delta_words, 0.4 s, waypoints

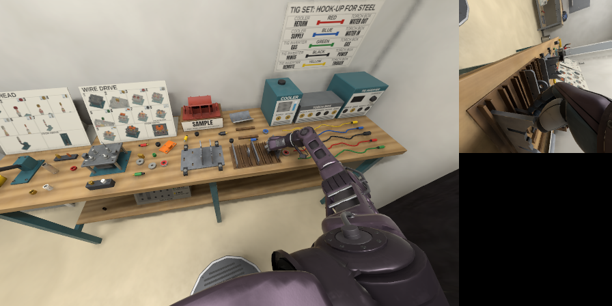R 206 585 520, -9 82 57, -98 1 -17, 2, tips 13 31 105, 20 46 106, 5 45 105, -8 34 54, -18 33 49. Base. Head -19 50. Camera 637, 0 77 64, 100 0 0

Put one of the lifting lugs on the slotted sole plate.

R up 13 close 2t501514494i499492497m499494496r500500496l501500497 B500500500
